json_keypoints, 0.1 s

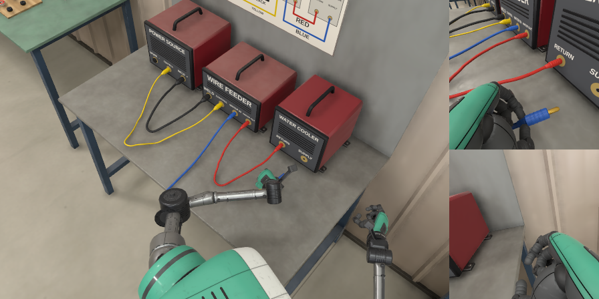R 729 -8 103, 26 77 -58, 97 -21 15, 14, tips 17 27 106, 17 67 108, 6 44 74, -10 40 66, -22 40 59. L 640 298 52, 54 -14 -83, -14 -99 7, 1, tips 17 -35 106, 18 -57 107, 6 -45 63, -10 -43 56, -22 -42 51. Base. Camera -146 -171 1398, 44 42 -79, 71 -71 2
{"right": {"points": [698.4, -101.1, 172.8, 712.9, -4.8, 100.7, 745.5, -11.9, 105.6], "thumb": [17.4, 26.6, 106.3], "index": [17.3, 67.0, 107.6], "middle": [6.4, 43.5, 74.0], "ring": [-9.9, 39.9, 66.0], "little": [-21.7, 39.5, 59.1]}, "left": {"points": [574.6, 314.5, 151.4, 638.6, 287.7, 53.0, 641.4, 308.0, 51.5], "thumb": [17.2, -35.3, 106.2], "index": [18.5, -57.1, 107.5], "middle": [6.4, -44.7, 63.1], "ring": [-9.8, -42.5, 56.0], "little": [-22.1, -42.0, 51.1]}, "base": [0.0, 0.0, 0.000]}

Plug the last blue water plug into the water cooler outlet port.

{"right": {"points": [698.1, -101.1, 173.1, 712.5, -4.8, 101.0, 745.5, -12.0, 106.0], "thumb": [17.4, 26.4, 106.6], "index": [17.6, 67.0, 107.8], "middle": [6.4, 43.7, 73.8], "ring": [-10.0, 40.2, 66.2], "little": [-21.2, 39.6, 58.4]}, "left": {"points": [602.3, 305.4, 145.0, 670.0, 283.9, 47.7, 670.9, 303.8, 46.0], "thumb": [19.4, -45.2, 101.3], "index": [19.8, -49.1, 102.7], "middle": [6.5, -44.4, 63.6], "ring": [-9.9, -42.6, 55.7], "little": [-21.8, -42.1, 51.2]}, "base": [0.1, 0.0, 0.000]}
